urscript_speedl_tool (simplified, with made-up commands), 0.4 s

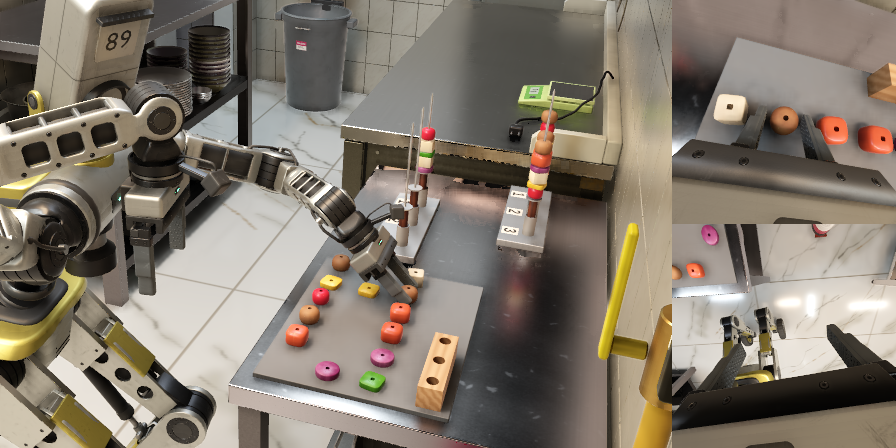R -203 536 902, 0 100 0, -14 0 -99, 110. L 170 782 1245, 68 71 -20, -29 0 -96, 46. Base. Camera 812, 2 46 89, 100 -5 0

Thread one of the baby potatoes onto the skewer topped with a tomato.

right: speedl(in_tool([0.000, 0.000, 0.000, 0.00, 0.00, 0.00]), a=5)
right: rq_move(0)
left: speedl(in_tool([-0.001, 0.000, 0.001, -0.01, 0.00, 0.01]), a=5)
left: rq_move(169)
set_base([0.000, 0.000, 0.000])
